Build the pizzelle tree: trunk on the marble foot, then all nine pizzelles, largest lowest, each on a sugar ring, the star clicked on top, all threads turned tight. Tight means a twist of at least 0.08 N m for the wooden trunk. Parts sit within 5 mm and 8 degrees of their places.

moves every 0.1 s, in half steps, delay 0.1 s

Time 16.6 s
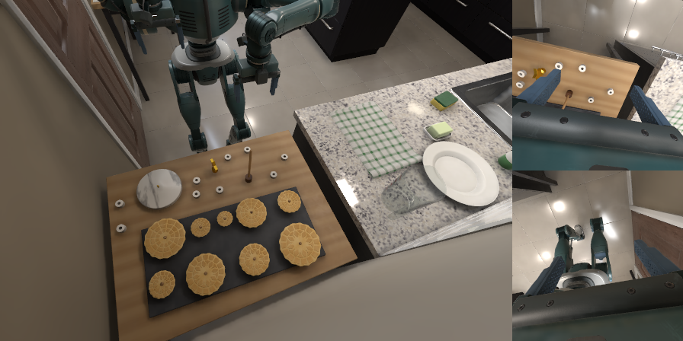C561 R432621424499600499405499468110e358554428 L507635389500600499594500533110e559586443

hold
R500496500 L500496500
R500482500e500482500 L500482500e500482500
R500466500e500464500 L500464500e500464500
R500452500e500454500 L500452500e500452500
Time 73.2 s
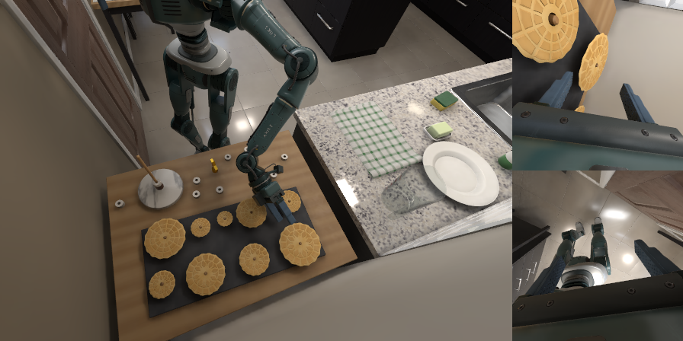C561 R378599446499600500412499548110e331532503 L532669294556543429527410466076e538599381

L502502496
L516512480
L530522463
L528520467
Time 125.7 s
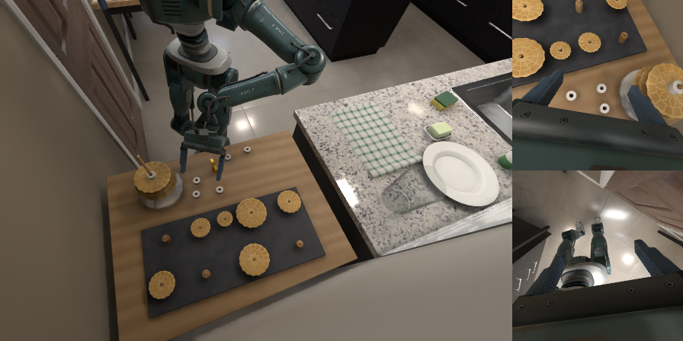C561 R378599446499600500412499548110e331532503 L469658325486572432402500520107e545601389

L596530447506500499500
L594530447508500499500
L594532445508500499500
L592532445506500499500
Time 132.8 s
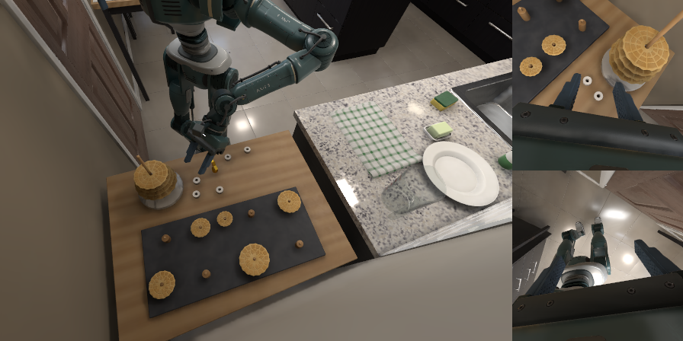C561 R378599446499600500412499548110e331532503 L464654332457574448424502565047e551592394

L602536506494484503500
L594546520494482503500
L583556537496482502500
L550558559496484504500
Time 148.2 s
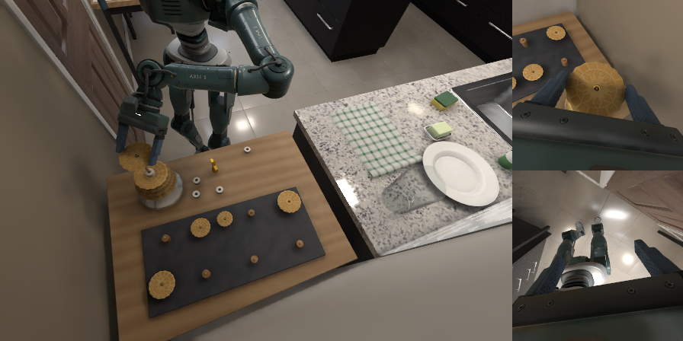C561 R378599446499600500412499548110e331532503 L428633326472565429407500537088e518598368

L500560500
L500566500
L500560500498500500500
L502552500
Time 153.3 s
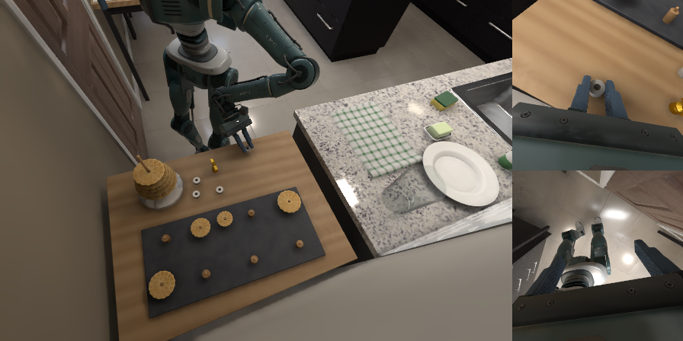C561 R378599446499600500412499548110e331532503 L504681368547564439421500439023e542609389

L485442414500528500500
L466436414500530500500
L450434423500530500500
L439434429500530500500
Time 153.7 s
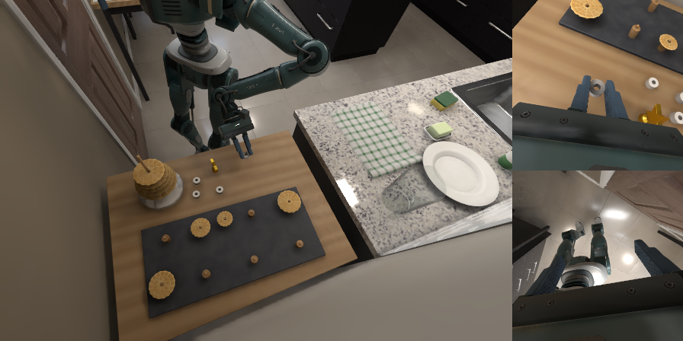C561 R378599446499600500412499548110e331532503 L501669352535564432411500455023e548598391

L432434435500530500500
L428434440500530502500
L421436446500530502500
L416438451500530500500
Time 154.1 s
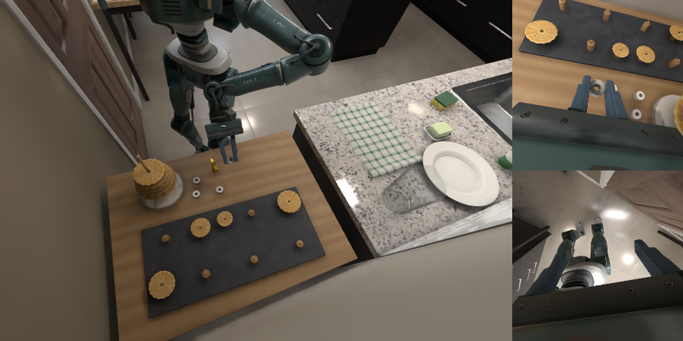C561 R378599446499600500412499548110e331532503 L487656338519564426403500475023e547596389

L412438455500530500500
L411438461500530500500
L407440466500530502500e463498464
L404442474500530502500e458494462
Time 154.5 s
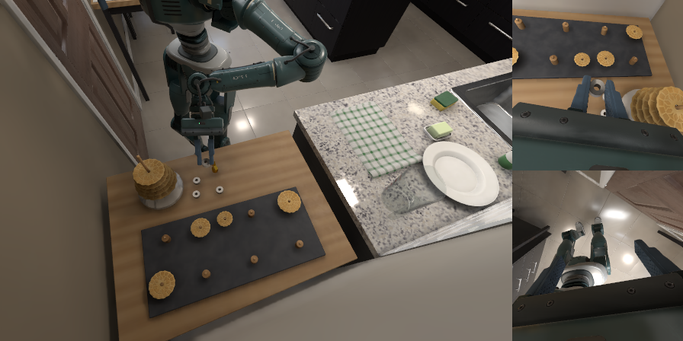C561 R378599446499600500412499548110e332532503 L469643329503565424400501496023e541597383

L399444482500530500500e452494459
L396448491500532500500
L397458510500530500500
L399466526500530502500
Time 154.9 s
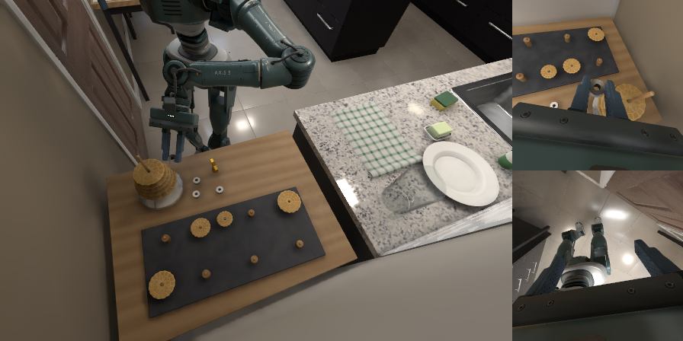C561 R378599446499600500412499548110e332532503 L449631325486565425402501518023e531596375

L420482538500526502500
L446496541498518500500
L473504527500510500500
L491502511
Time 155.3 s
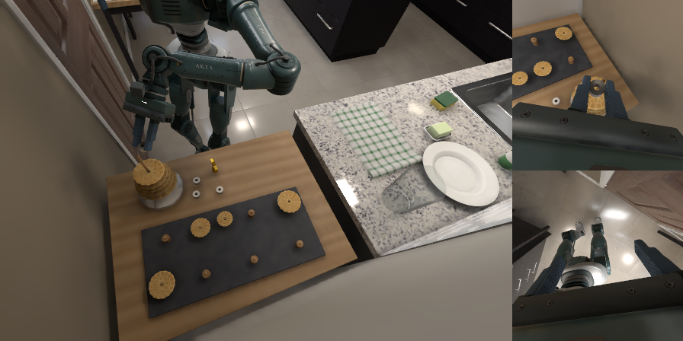C561 R378599446499600500412499548110e331532503 L432627331473564428407501536023e521597369

hold
L502500500
L500500496
L494502481
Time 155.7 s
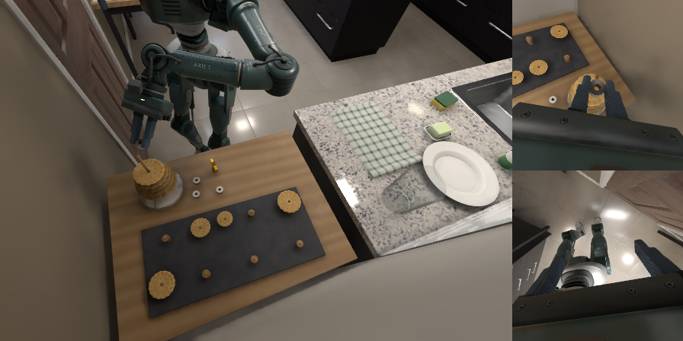C561 R378599446499600500412499548110e331532503 L431627333472565429407500537023e521597369

L487502467
L487502467
L492504477
L497516490
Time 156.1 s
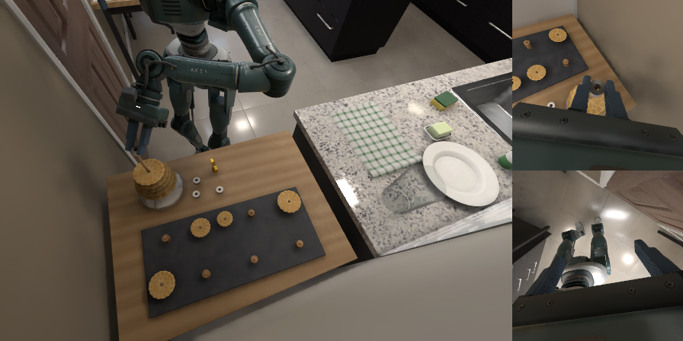C561 R378599446499600500412499548110e331532503 L428627327472565429407500537023e519597368

L498532496
L500556498
L502574500
L502582500498500500500
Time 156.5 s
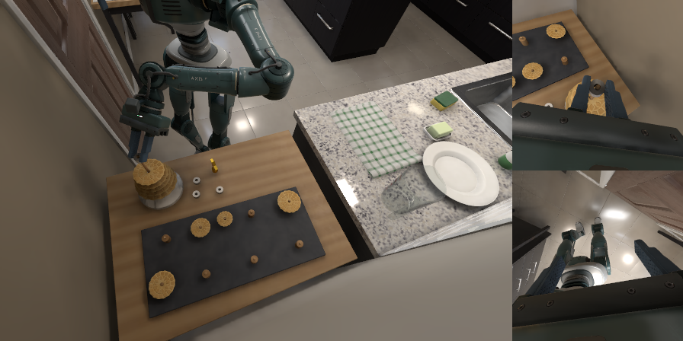C561 R378599446499600500412499548110e331532503 L428636326472565429407500537023e519600369

L502578500
L502556500
L502530500500500500511
L502512500
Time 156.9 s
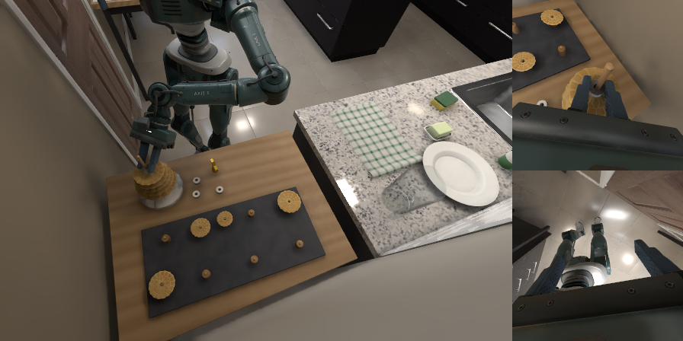C561 R378599446499600500412499548110e331532503 L428649326471564429407500538024e518606370

hold
hold
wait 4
L498498500
hold
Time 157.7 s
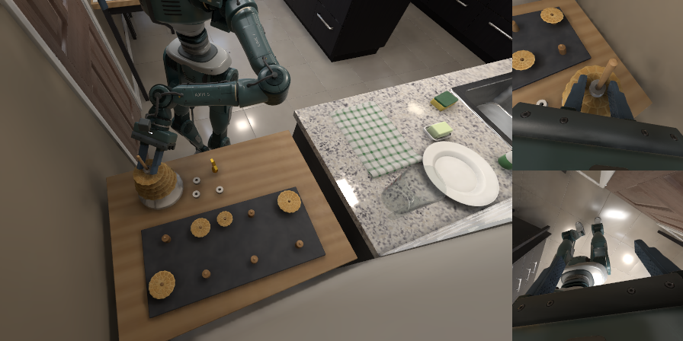C561 R378599446499600500412499548110e331532503 L428650326471564429407500537034e519606370

hold
hold
L508490521
L520482540500498500540
L545482535500492500540
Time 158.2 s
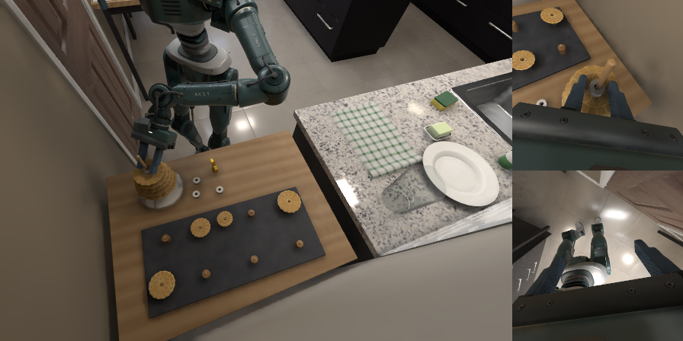C561 R378599446499600500412499548110e331532503 L429649328471564429407500537034e519606370

L567490513500486500540
L591498495500480500540
L608506489500478500540
L618512484500474498535
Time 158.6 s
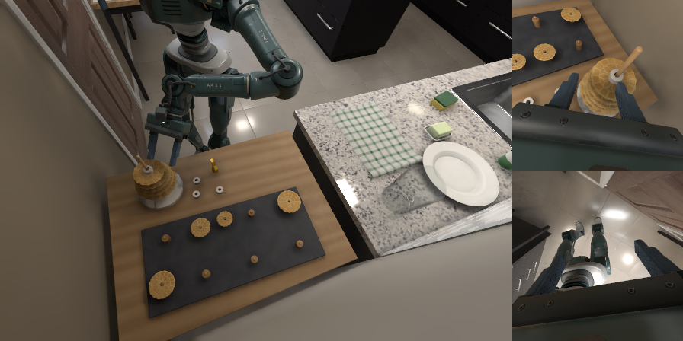C561 R378599446499600500412499548110e331532503 L442647332478564426404500529063e528603375

L618514482500474500500
L617518480500474500500
L615520479500474500500
L615522479500474500500
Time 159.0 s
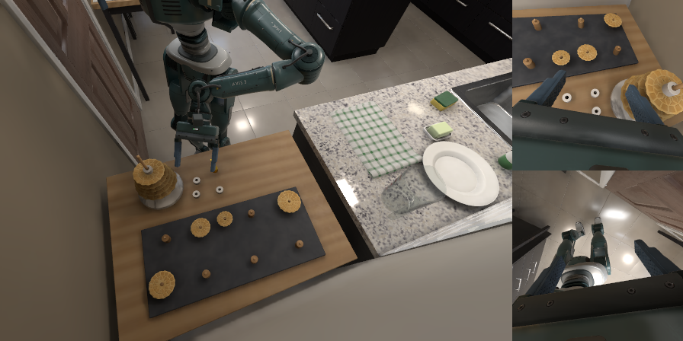C561 R378599446499600500412499548110e331532503 L466650328491564424401500511098e542598385

L615524479500474500500
L613526477500474498500
L615528477500472498500
L613530477500474500500
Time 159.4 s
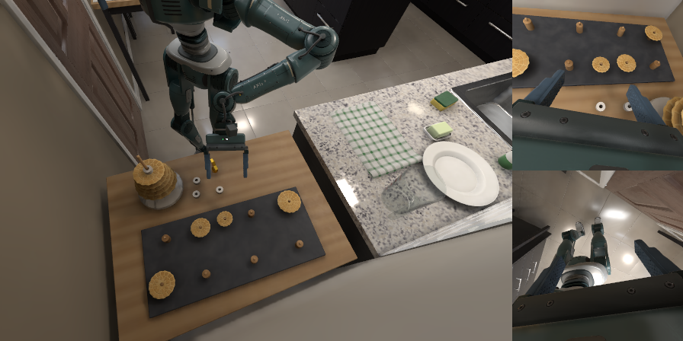C561 R378599446499600500412499548110e331532503 L490655323506564423400500492098e550592393

L611530477500474500500
L611530477500474500500
L611532479500474500500
L609534479500474500500
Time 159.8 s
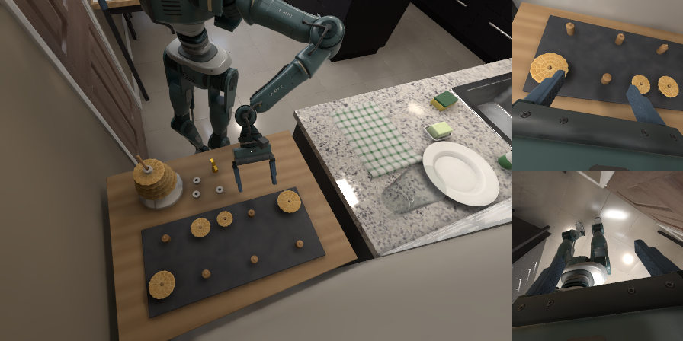C561 R378599446499600500412499548110e331532503 L513661318521564426404500473098e554588398

L607536479500474500500
L588534481500478500500
L562530486500484500500
L533518493500490498500
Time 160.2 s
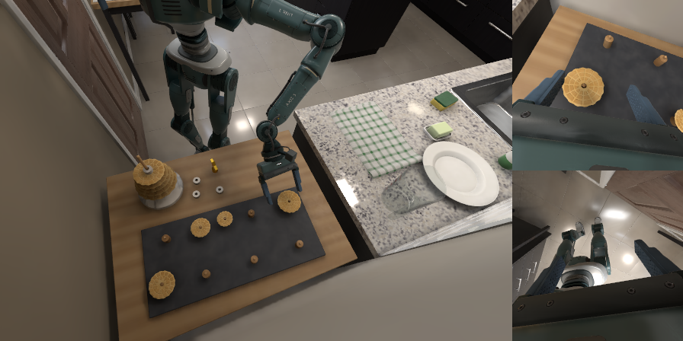C561 R378599446499600500412499548110e331532503 L535669314533564431410500456098e554588399

hold
L500500502500500500500
hold
hold
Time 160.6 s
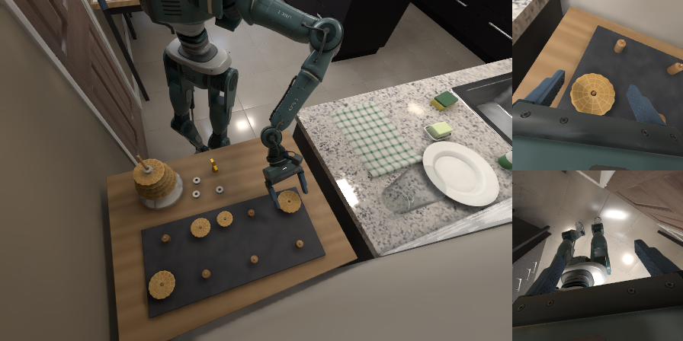C561 R378599446499600500412499548110e331532503 L539671313536564433412500453098e553589398

L500526500
L502548498
L502546500
L500526500500500500477
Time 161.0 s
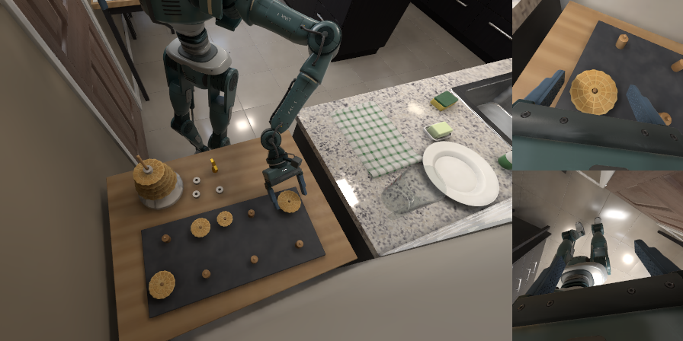C561 R378599446499600500412499548110e331532503 L539676313536564432412500453098e552592396

L500510500
L500504500
L500502500
hold
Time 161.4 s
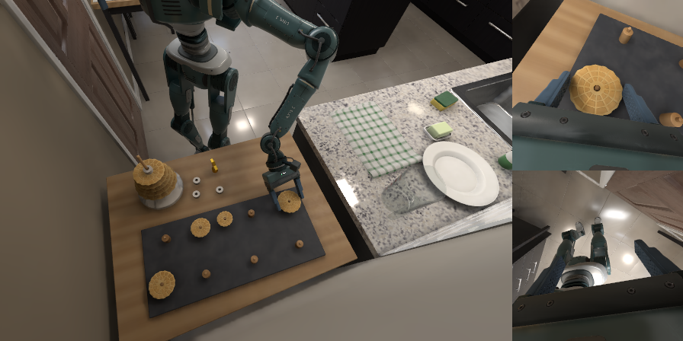C561 R378599446499600500412499548110e331532503 L539679313536564432412500453078e551593395

hold
L500502500500500500496
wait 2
L492486501
L480470502500504500500
L449460503500510500500
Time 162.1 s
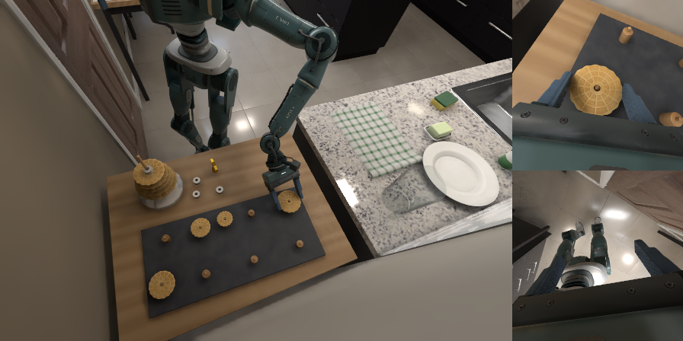C561 R378599446499600500412499548110e331532503 L539679313536564432412500453078e551593395

L419460508500518500500
L402456510500522500500
L398452510500522500500
L398448510500522500500
